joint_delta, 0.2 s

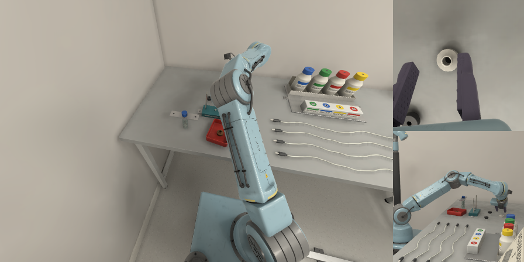R joints -35 56 -63 69 48 105 46, 700 177 49, 14 53 -84, 97 -26 0, 44. Torso joints 370. Camera 13 200 490, 60 12 -79, 20 -98 0

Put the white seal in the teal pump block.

R499505502503507493499500
